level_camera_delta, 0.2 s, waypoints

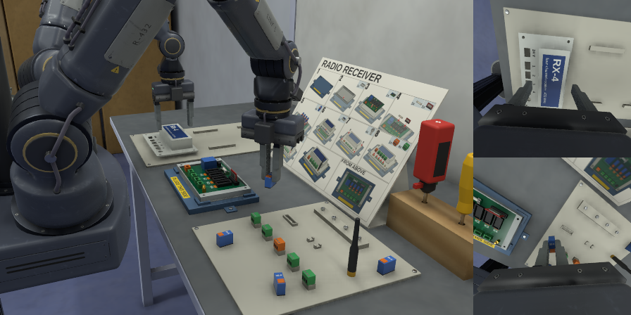R 68 349 794, 0 100 0, 87 0 -50, 12. L -177 377 1218, 0 100 0, 92 0 38, 80. Base. Camera 443, 0 37 93, 100 0 0

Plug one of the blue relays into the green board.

R460499552500526501488 L500500500 B500500500
